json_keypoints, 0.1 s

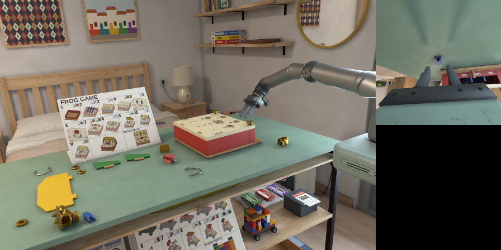R 765 102 49, 0 71 -71, -100 1 1, 40. Base. Camera -513 1093 502, 86 -42 -29, -46 -89 -7
{"arm": {"points": [764.9, 17.6, 134.2, 795.7, 101.9, 49.0, 735.2, 102.6, 49.3]}, "base": [0.0, 0.0, 0.000]}

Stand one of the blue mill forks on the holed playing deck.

{"arm": {"points": [764.7, 16.9, 133.8, 795.6, 101.8, 49.3, 735.1, 102.3, 49.3]}, "base": [0.0, 0.3, 0.000]}
